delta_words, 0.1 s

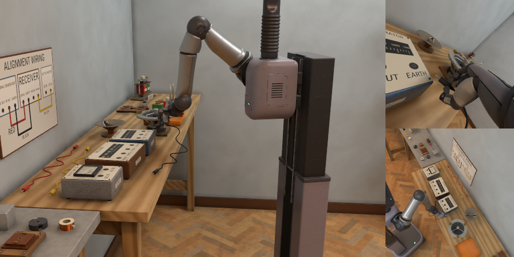R -138 483 1785, -29 94 17, -39 -27 88, 3, tips 15 27 90, 15 48 91, 5 38 52, -9 36 47. Base. Camera 1418, 0 26 96, 100 0 0

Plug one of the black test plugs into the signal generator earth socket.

R left 9 up 7 near 4 tipaway 7 ccw 18 tipright 4 close 3t501505498i501495497m500500500r500500500 B500500500
